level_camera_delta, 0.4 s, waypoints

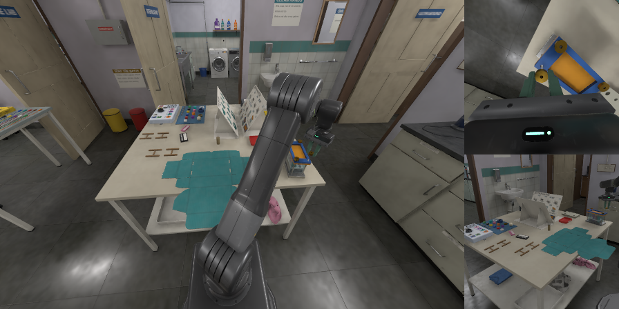R 397 491 597, 0 100 0, -65 0 76, 23. Base. Head -4 40. Camera 674, 0 64 76, 100 0 0

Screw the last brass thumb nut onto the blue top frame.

R500520501500500500477 B500500500 E501500
